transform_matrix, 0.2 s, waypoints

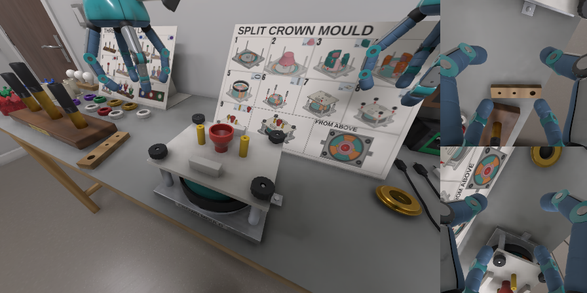R 370 -257 191, 0 0 -100, -77 63 0, 70, tips 0 -41 123, 42 0 123, 0 42 123, -42 0 123. L 449 149 181, 0 -1 -100, -80 -60 1, 69, tips 0 42 123, 42 0 123, 0 -41 123, -41 0 123. Base. Head 0 38. Camera 162 0 251, 78 0 -62, 0 -100 0
right matrix: -0.634 -0.773 -0.001 0.370 -0.773 0.634 -0.004 -0.257 0.004 -0.002 -1.000 0.191; gripper: 0.070; thumb: 0.000 -0.041 0.123; index: 0.042 0.000 0.123; middle: 0.000 0.042 0.123; ring: -0.042 0.000 0.123
left matrix: 0.600 -0.800 -0.003 0.449 -0.800 -0.600 -0.009 0.149 0.005 0.007 -1.000 0.181; gripper: 0.069; thumb: 0.000 0.042 0.123; index: 0.042 0.000 0.123; middle: 0.000 -0.041 0.123; ring: -0.041 0.000 0.123
base: 0.000 0.000 0.000
head: 0.002 0.667

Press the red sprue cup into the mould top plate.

right middle: 0.000 0.041 0.123
left matrix: 0.645 -0.764 -0.003 0.473 -0.764 -0.645 -0.006 0.194 0.003 0.006 -1.000 0.186; gripper: 0.070; thumb: 0.000 0.041 0.123; index: 0.042 0.000 0.124
